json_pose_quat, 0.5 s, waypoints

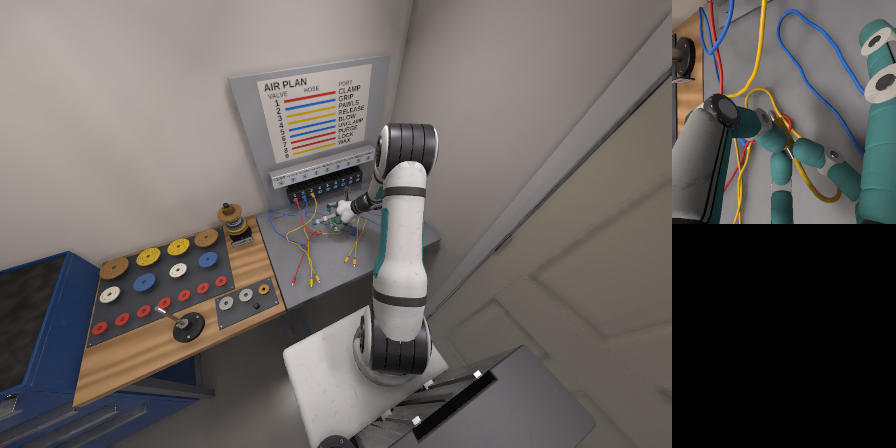R 605 -118 74, 48 54 -69, -72 -21 -67, 10, tips 0 -10 129, 89 -29 145, 10 11 132, -10 10 132, -89 -28 145. Base. Camera 11 150 820, 57 -29 -77, -45 -89 0
{"arm": {"position": [0.605, -0.118, 0.074], "rotation": [0.390, -0.775, 0.493, -0.062], "gripper": 0.010, "thumb": [0.000, -0.010, 0.129], "index": [0.089, -0.029, 0.145], "middle": [0.010, 0.011, 0.132], "ring": [-0.010, 0.010, 0.132], "little": [-0.089, -0.028, 0.145]}, "base": [0.000, 0.000, 0.000]}

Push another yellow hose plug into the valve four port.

{"arm": {"position": [0.683, -0.139, 0.078], "rotation": [0.467, -0.555, 0.686, -0.048], "gripper": 0.000, "thumb": [0.000, -0.009, 0.129], "index": [0.090, -0.029, 0.145], "middle": [0.006, 0.008, 0.130], "ring": [-0.005, 0.007, 0.130], "little": [-0.089, -0.029, 0.145]}, "base": [0.000, 0.001, 0.000]}
